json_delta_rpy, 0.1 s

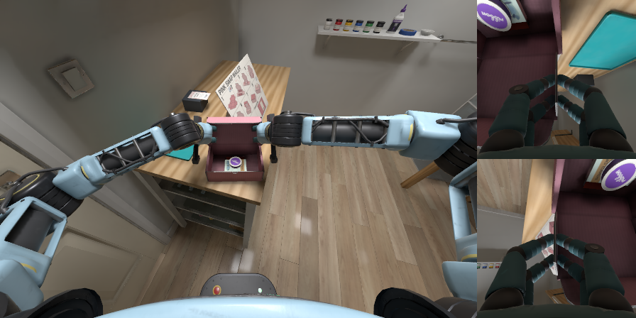R 575 -89 163, 74 10 -67, -14 99 -1, 0, tips 19 -8 128, 19 4 128, -19 6 128, -19 -6 129. L 572 114 164, 74 -7 -67, 10 99 1, 0, tips 18 6 130, 19 -6 130, -19 -6 130, -19 7 129. Base. Head 0 50. Camera 131 0 549, 64 0 -77, 0 -100 0

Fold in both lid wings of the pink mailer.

{"right": {"position": {"x": -2.4, "y": 2.4, "z": -1.2}, "rotation": {"roll": 0.2, "pitch": -0.8, "yaw": -3.4}}, "left": {"position": {"x": -1.7, "y": -1.8, "z": -1.0}, "rotation": {"roll": 0.2, "pitch": -0.9, "yaw": 3.2}, "thumb": {"thumb_x": 0.0, "thumb_y": 1.1, "thumb_z": 0.1}, "ring": {"ring_x": 0.0, "ring_y": 0.7, "ring_z": 2.4}}}
